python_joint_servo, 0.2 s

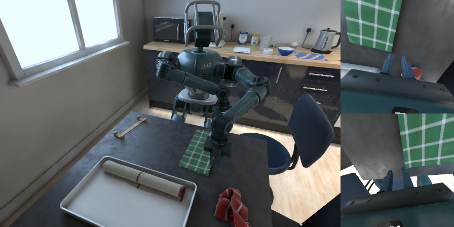R joints 104 -16 -105 85 -78 61 105, 322 209 82, 3 21 -98, -10 -97 -21, 24. L joints 99 21 -112 58 -73 78 -154, 602 180 80, 1 0 -100, 12 99 0, 24. Torso joints 274. Base. Camera 1214 147 705, -81 -23 -54, -27 96 0
right.servo_j([1.816, -0.286, -1.834, 1.490, -1.361, 1.061, 1.833])
right.gripper.move(0.024)
left.servo_j([1.723, 0.375, -1.958, 1.012, -1.274, 1.365, -2.682])
left.gripper.move(0.024)
torso.move(0.274)
base.move(0.000, 0.000, 0.000)

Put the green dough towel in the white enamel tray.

right.servo_j([1.832, -0.276, -1.815, 1.499, -1.348, 1.078, 1.830])
left.servo_j([1.738, 0.372, -1.952, 1.012, -1.269, 1.385, -2.680])
